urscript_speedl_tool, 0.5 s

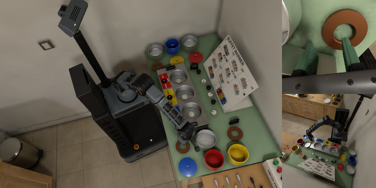R 49 1323 409, 0 100 1, -73 0 -68, 45. Base. Camera 2240, -15 86 49, 98 17 0

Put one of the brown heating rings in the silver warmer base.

speedl(in_tool([0.003, 0.001, 0.016, 0.00, -0.01, 0.01]), a=5)
rq_move(132)
set_base([0.000, 0.000, 0.000])
